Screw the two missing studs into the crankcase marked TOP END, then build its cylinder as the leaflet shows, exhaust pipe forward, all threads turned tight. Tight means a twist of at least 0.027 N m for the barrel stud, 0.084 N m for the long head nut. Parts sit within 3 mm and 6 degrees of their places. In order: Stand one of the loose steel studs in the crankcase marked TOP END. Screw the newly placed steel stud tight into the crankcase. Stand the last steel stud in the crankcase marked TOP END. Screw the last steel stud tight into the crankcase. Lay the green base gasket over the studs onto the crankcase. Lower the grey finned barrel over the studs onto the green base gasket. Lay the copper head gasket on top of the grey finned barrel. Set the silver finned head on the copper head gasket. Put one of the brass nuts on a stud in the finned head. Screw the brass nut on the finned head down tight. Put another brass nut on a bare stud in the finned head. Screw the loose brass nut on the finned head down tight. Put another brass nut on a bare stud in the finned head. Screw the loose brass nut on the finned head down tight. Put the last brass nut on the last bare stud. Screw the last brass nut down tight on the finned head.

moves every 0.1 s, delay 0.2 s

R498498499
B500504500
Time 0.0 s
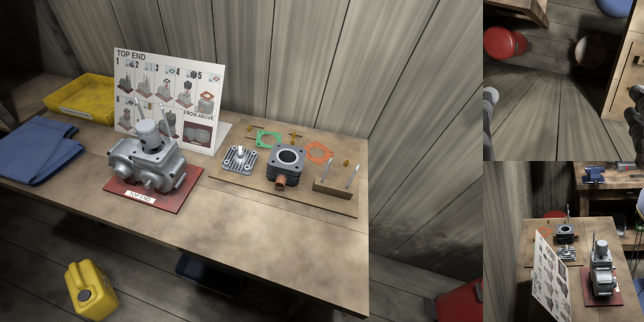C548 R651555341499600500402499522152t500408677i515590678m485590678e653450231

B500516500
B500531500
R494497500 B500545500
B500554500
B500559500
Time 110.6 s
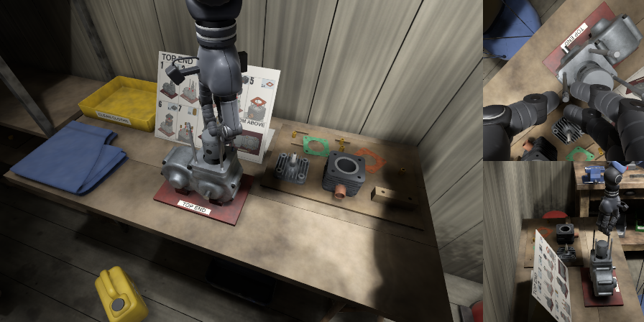C548 R490579343500600500459500591010t500483676i515518678m485513677e597476332

R498499502500463500500
R497499502500453500500
R496499501501450500500e497492495
R496499501501450500500e496490494
R496499501501450500500e496490494
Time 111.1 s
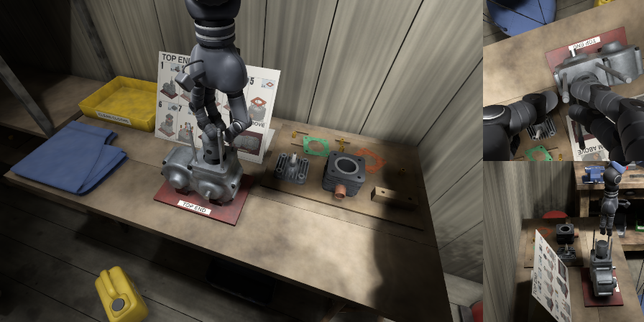C548 R489579344500600499418501558013t500481677i515518678m485517678e596474331

R495499500500449500500e497492495
R496499500500448500500e496492495
R495499499500449500500e496492495
R495499499501449500500e496491494
R495499498501448500500e496491494
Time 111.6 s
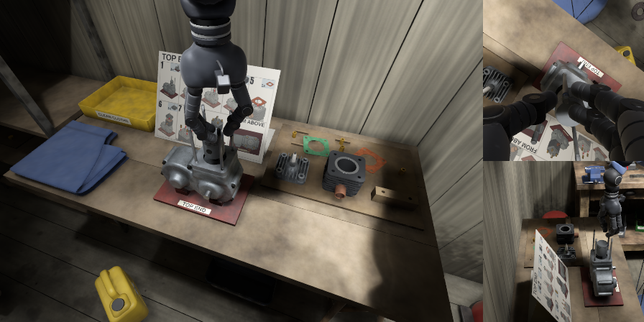C548 R488579344500600500404500471013t500481677i515518678m485517678e594468327

R496499497500449500500e497491494
R497499496500450500500e497491494
R497499496500449500500e498490493
R497498496500448500500e498490493
R498499496500449501500e498490492
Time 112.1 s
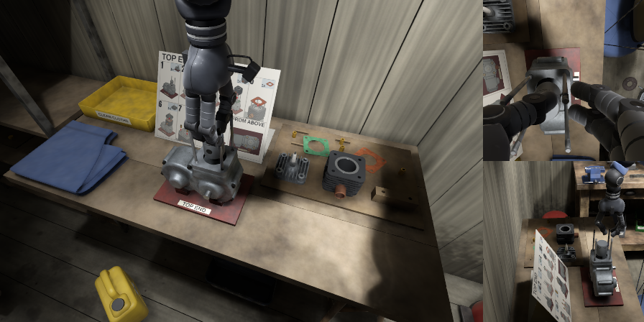C548 R486579343501600500466500406013t500481677i515518678m485517678e591463324

R499499496501449501500
R499499496501448500500
R499499496501449500500
R500499497500449500500e499490490
R501499497500449500500
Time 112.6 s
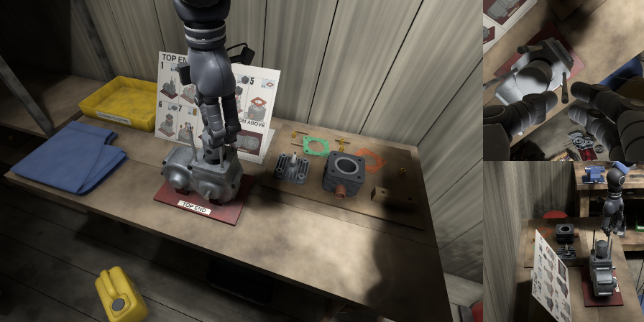C548 R486579342501600500555500416013t500481677i515518678m485517678e589457320

R501498497500449500500
R502499497500449500500e500490490
R502499498500449500500
R502499499501449501500
R502499499501449501500e499490490
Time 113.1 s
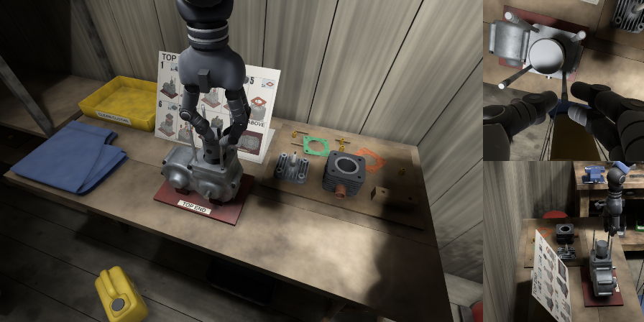C548 R487579341501600500600499493013t500481677i515518678m485517678e588451314

R502499500500450500500
R501498500500451500500t500505500i500495500m500496500
R501499501500451500500e497492491
R501499501501451500500t500505500i500495500
R501499501501451500500t500505500i500495500m500496500
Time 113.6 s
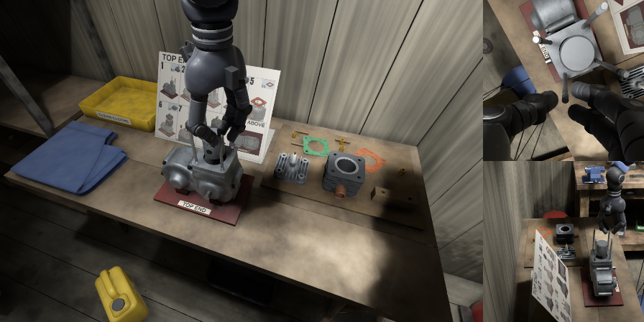C548 R489579341500600499567500574010t500483677i515516678m485516678e586446309

R500499501500452500500t500505500i500495500m500496500e494492491
R500499502500459500500t500505500i500499500
R499499501500476500500t500501500m500496501
Rt500502499i500497499m500499500
Rt500509496i500490497m500495498
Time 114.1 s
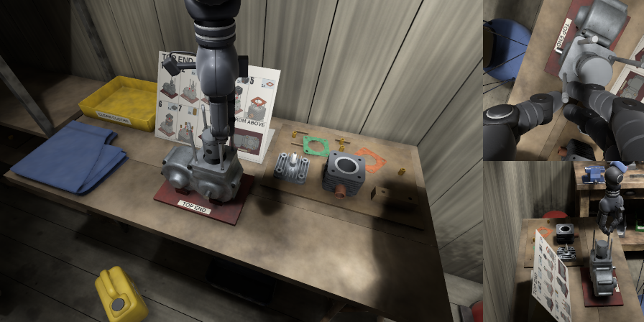C548 R490579342500600500493500600000t500489677i515512679m485510678e583441304

Rt500516492i500485494m500490495
R498499499500507500500t500520490i500483493m500488494
R498499497500525500500
R497499497500542500500i500483492e506508509
R497499497500549500500
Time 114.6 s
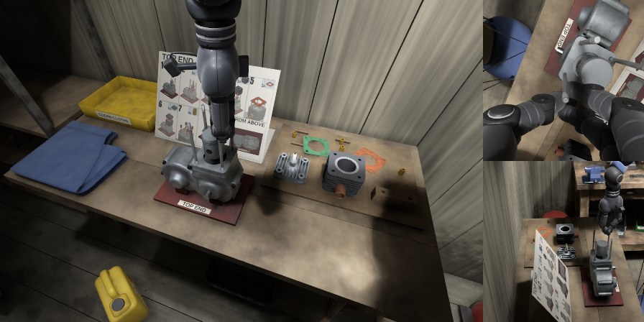C548 R490579342500600499498501600000t500492676i515511678m485503675e583441304

R496499497500549499500
R496499498500550499500e505511511
R496499498499549500500e505510510
R496499498500550500500
R496499499500551500500
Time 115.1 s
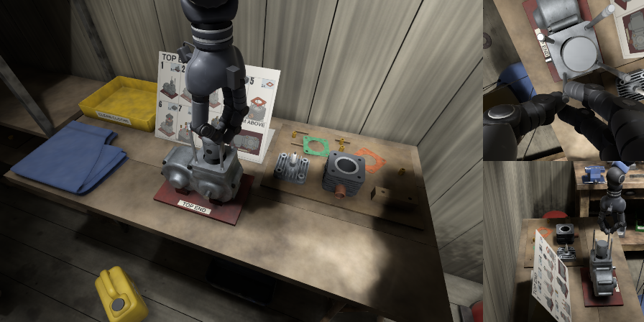C548 R489579341501600500575500566000t500492676i515511678m485503675e586446309

R496499500500551500500e504513512
R496499500499552500500e503512511
R496499501499551500500e502511510
R497499501499551499500
R497499502500551499500
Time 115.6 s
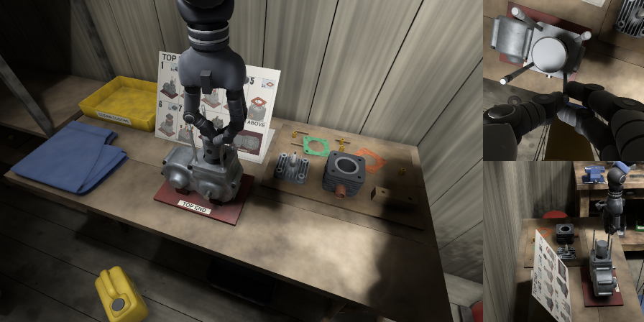C548 R487579341500600500598500481000t500492676i515511678m485503675e588451314

R497499502500552500500e504513512
R498499502500552500500
R499499502500551500500
R499499502500551499500e503512509
R500499502500551499500
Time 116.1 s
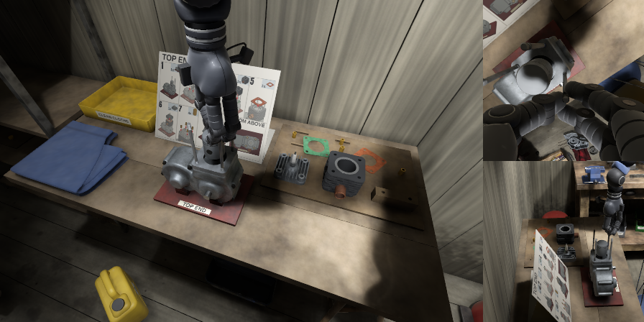C548 R486579342500600500544500410000t500492676i515511678m485503675e589457320

R500499502500552500500e504511508
R501499502500552500500
R501499501499551500500e505512508
R501500501499551500500
R502500501500552499500
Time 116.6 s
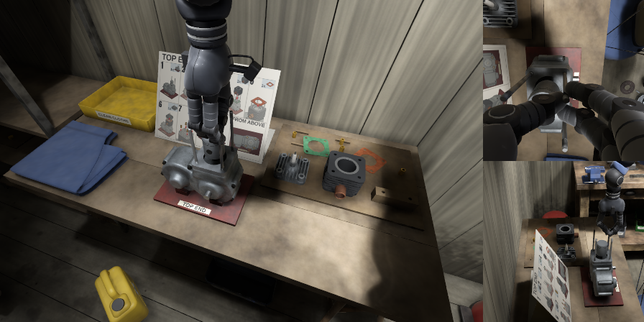C548 R486579344500600500455500411000t500492676i515511678m485503675e591463324

R502499500500552499500e505511507
R502499499500551499500
R502500499500551500500e506510506
R502500498500551500500
R502499498500551500500t500516492i500482492
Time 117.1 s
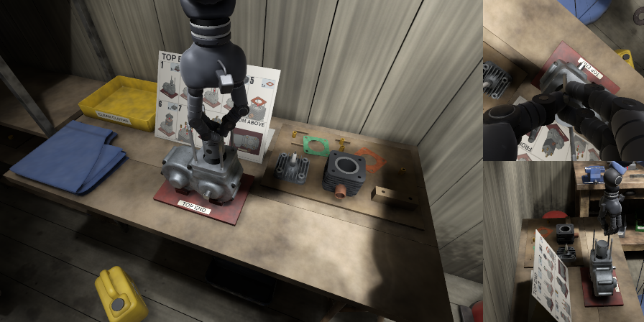C548 R488579344501600500402500483000t500493676i515511678m485503675e594468327

R501500498500551499500e505510505
R501500497499549499500t500512494i500486494m500495497
R500499497499549500500t500504498i500495498m500498499
R500500497500548500500t500499500i500501500m500501500e505509505
R500500497500537499500t500498500i500502500m500502500
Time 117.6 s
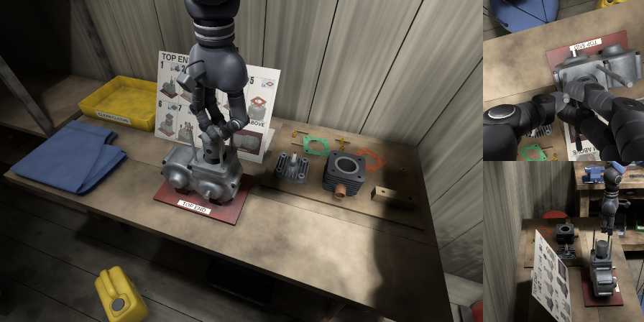C548 R489579343500600500425501567000t500492676i515511678m485503675e596473330

R499499498500518499500t500497500i500504500m500504500
Rt500496500i500504500m500505500
Rt500491500i500507500m500509502
Rt500491500i500503500m500509503
Rt500495500m500508502
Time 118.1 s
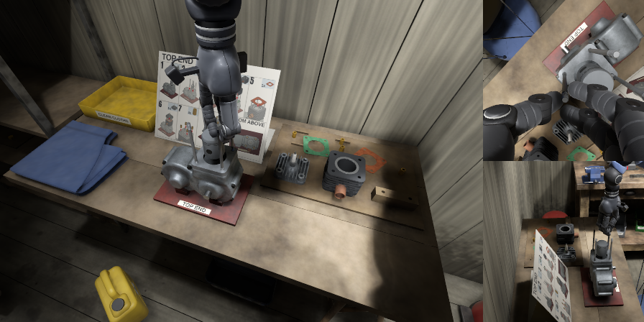C548 R490579343500600500460500591001t500488676i515515679m485507675e597476332

R499499499500497500500
R498500500500480500500m500503501
R498500501500462500500e499495497
R497499502501453500500
R496498502501451500500
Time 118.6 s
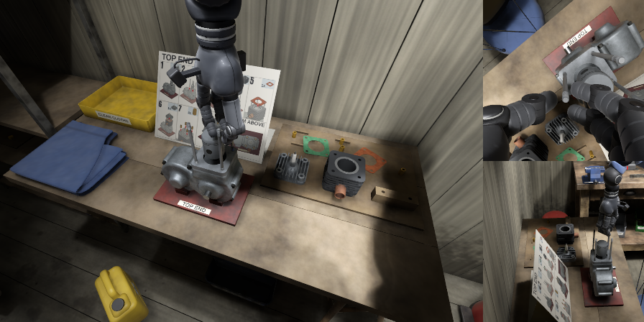C548 R489579343500600499443501582013t500481676i515518678m485517678e597476332

R496499501500451500500e497492495
R496499501500450500500e497490494
R495499500500449500500e497491495
R495499499501448500500e497491495
R495499499500449500500e497491495
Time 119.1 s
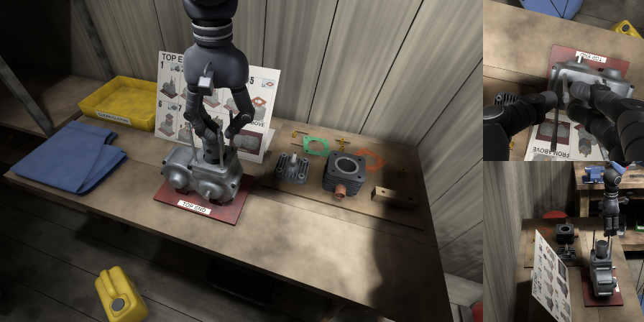C548 R488579344501600500400501508014t500481676i515518678m485517678e595471329

R496498498500449500500e497491494
R496499498500449500500e497491494
R496499497501449501500e497491493
R496499497501449501500e497491494
R497499497500449500500e497491493
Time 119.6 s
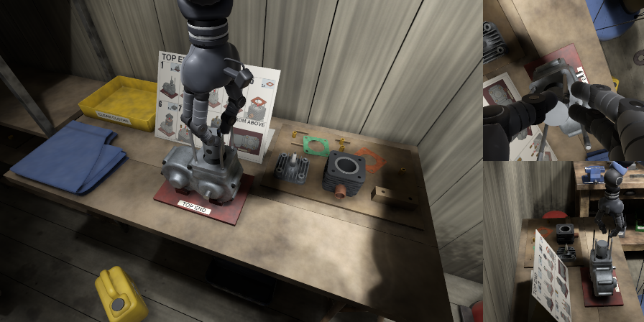C548 R487579344501600500434500425014t500481676i515518678m485517678e592465326

R497499496500449500500
R497499496500449500500
R499498496501448500500e498489491
R499499496501449500500e498488490
R500499495500449500500e499489491
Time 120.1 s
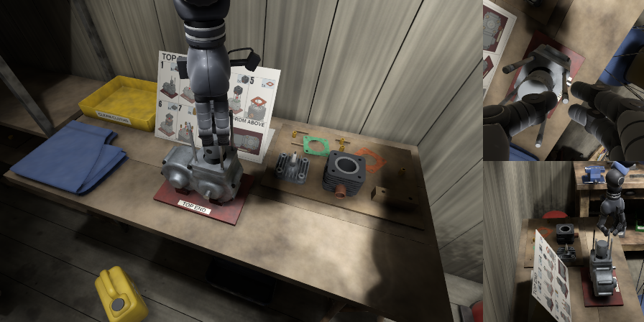C548 R486579342501600499520499402014t500481676i515518678m485517678e590460322

R500499496500449500500e500490491
R501499497500449501500e500490491
R501499497500448501500
R502498497501448500500
R502499498501449500500e499491490
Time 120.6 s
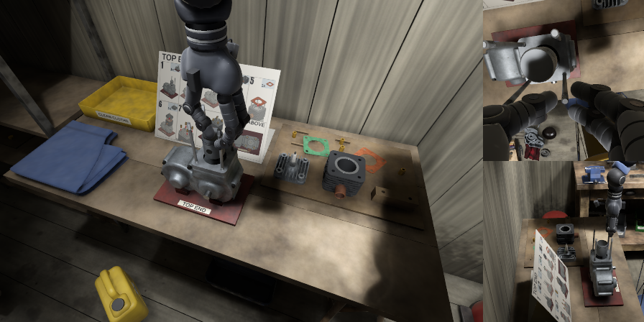C548 R487579341500600500590500457014t500481676i515518678m485517678e588454317

R501499499500449500500
R502499500500450500500
R502499500500451500500e498491490
R502499500501451500500t500504501i500494500m500495500
R501499500501450500500
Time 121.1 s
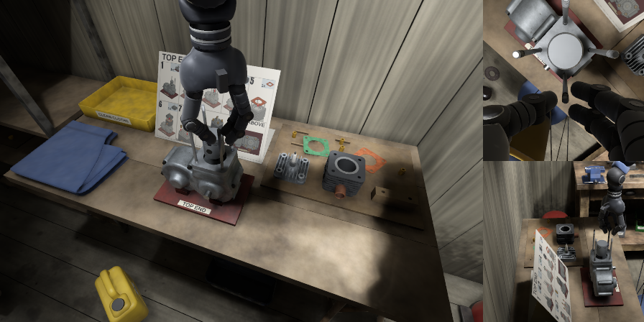C548 R488579341500600500589500545014t500481676i515518678m485517678e587449312

R501499501500451500500t500505500i500494500m500495500e496491491
R501499502500451500500t500506500i500494500m500495500
R499499502500451500500t500506500i500494500m500495500
R499499502500459500500t500505500i500498499m500495500e494492493
R499499500500476500500t500505497i500494497m500496498
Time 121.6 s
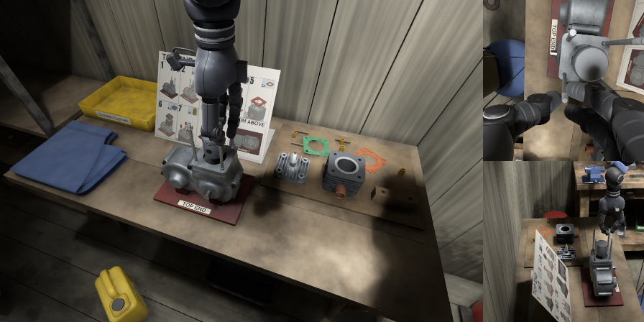C548 R490579342501600500521500598001t500487677i515512679m485511678e585443306

Rt500511494i500489495m500493496
Rt500515491i500485493m500490494
Rt500509495i500488495m500495497
R499498499500508500500t500506498i500490497m500499500
R498498498500526500500
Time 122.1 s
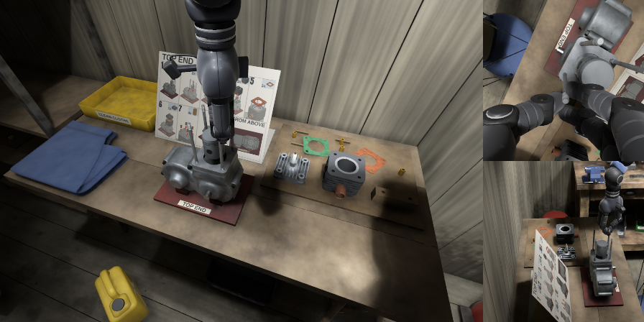C548 R490579342501600500490500600000t500491675i515511678m485504675e583441304

R498498497500541500500
R498499497500548500500t500508496i500490495m500498499e507510510
R497499497500549500500t500510495i500489495m500497499
R496499497500549499500t500512494i500488494m500495498
R496499497499549500500t500514493i500487494m500494497e504511511
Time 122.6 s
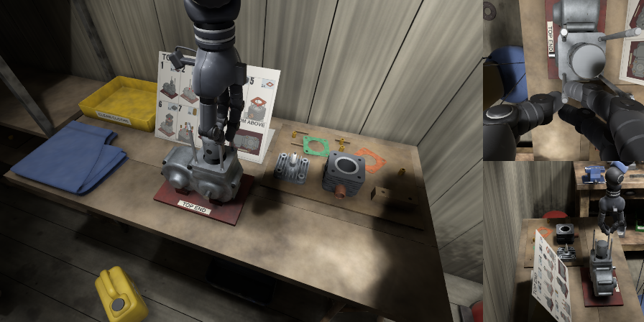C548 R489579341500600500547500588000t500490676i515510679m485504676e585444307

R496499498499550500500t500515493i500485493m500493497e504510510
R496499498500551500500t500517491i500483492m500492496e504511511
R495499499500550499500e503512512
R496499500500551500500e503512511
R496499500499552500500t500517492e504512511
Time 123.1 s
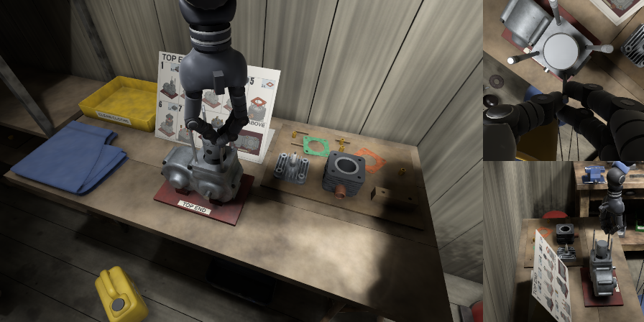C548 R488580341500600500598500518000t500491676i515510678m485502675e587449312

R496498501499552500500
R496499501500551500500
R497499502500551499500e503512510
R497499502500552499500
R498499502500551500500e503512510
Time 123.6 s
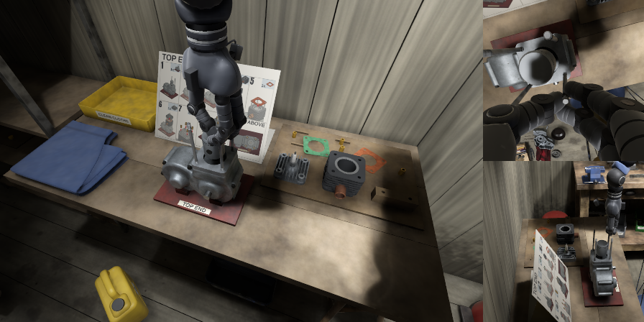C548 R486579341500600500574500433000t500491676i515510678m485502675e589455318

R499499502500551500500
R499499502500552500500e505512509
R500499502499552500500
R500499502500551500500e505511508
R501499502500551499500
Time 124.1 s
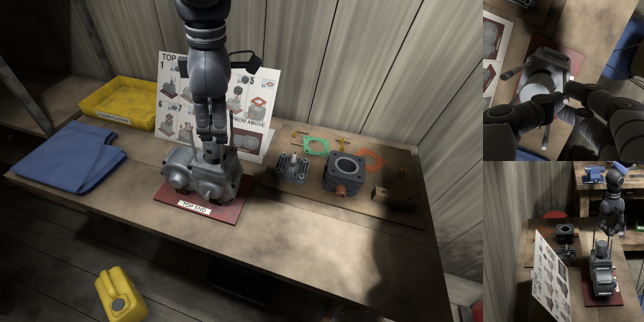C548 R486579343500600500490500400000t500491676i515510678m485502675e590461322

R501499501500551499500e504511508
R501499501500552500500
R502499500500551500500e507511507
R502499500499551500500
R501499499499551499500e505510506
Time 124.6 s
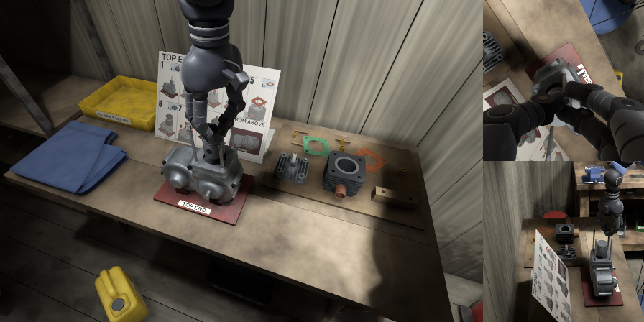C548 R487579344500600500415500448000t500491676i515510679m485502675e593467327

R502499499500551499500
R502499498500551499500e505509505
R502499498500550500500
R501499498500550500500t500512494i500486494m500495497e505510505
R501499497500549499500t500504498i500495498m500498499
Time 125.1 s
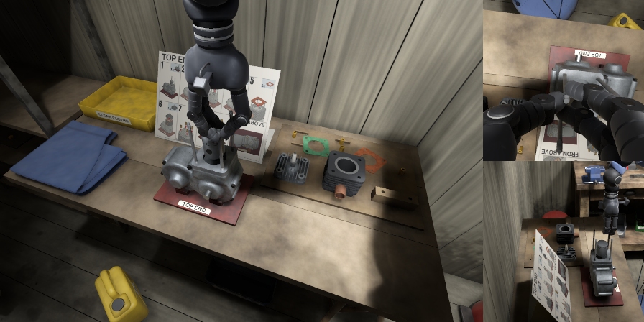C548 R489579344500600500407500536000t500492676i515510679m485502675e595472330

R501499497500549499500t500499500i500501500m500501500e503508504
R500500498500537500500t500498500i500502500m500502500
R500500498500518500500t500497500i500503500m500504500
Rt500496500i500504500m500505500
R498499499t500493500i500506499m500510502
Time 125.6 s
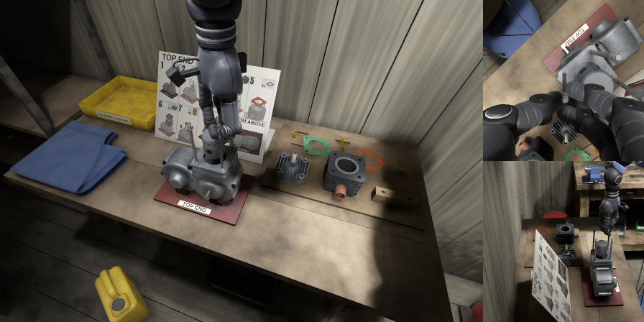C548 R490579343500600500458500591000t500489676i515512679m485503675e597476332

R498499499i500506499m500510502
Ri500503499m500509502
R499499499500498500500m500506502
R499499500500484500500t500499500i500499500
R498499501500465500500e499495497
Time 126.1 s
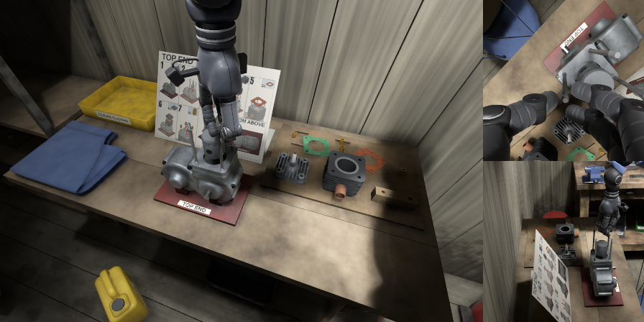C548 R490579343500600500459500591012t500482676i515519678m485515677e597476332

R497499502500454500500
R496499502500451500500e497491495
R496499501501451500500e497491495
R496498501501451500500e497491495
R495499500500449500500e497492495
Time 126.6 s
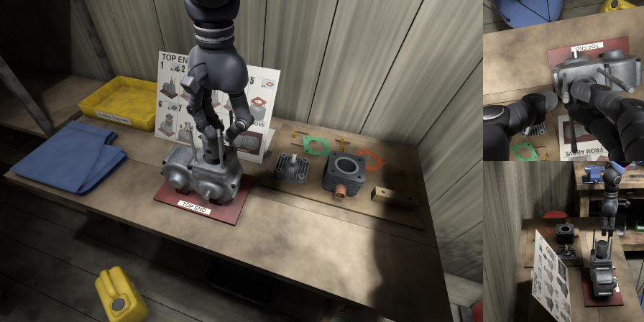C548 R489580344501600499411501546013t500481676i515518678m485517678e596473330

R496499500500449500500e496492495
R495499499500448500500e497492495
R495499498501448500500e496491495
R495500498501449500500e496491494
R496498498500449500500e497490494
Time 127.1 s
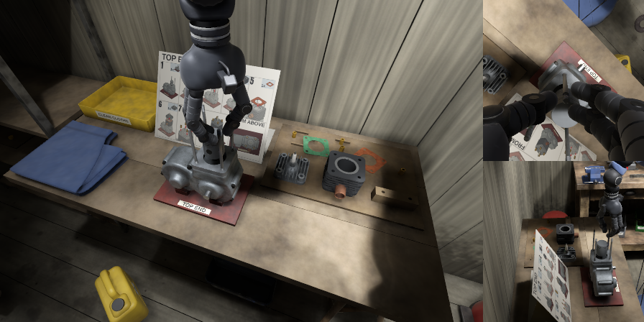C548 R487579344501600499410500457013t500481676i515518678m485517678e593468327

R497498497500449500500e498491494
R497499496500449501500
R497500496500449500500e498491493
R497499496501449500500e496489491
R498498496501449500500e497489491
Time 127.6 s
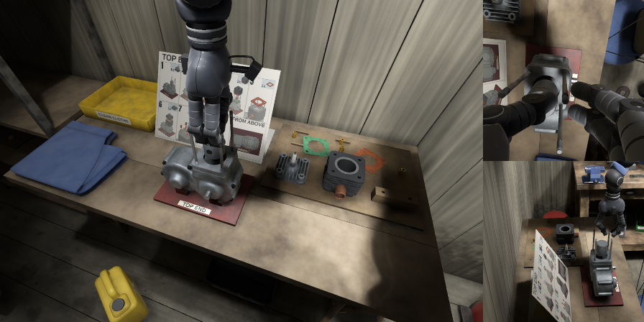C548 R486580343500600499480500402013t500481676i515518678m485517678e591463324

R499498496500449500500e499490491
R500499496500449500500e500490491
R500500496500449500500e500491492
R501499496500449500500e500490491
R501499497500449500500e500490491
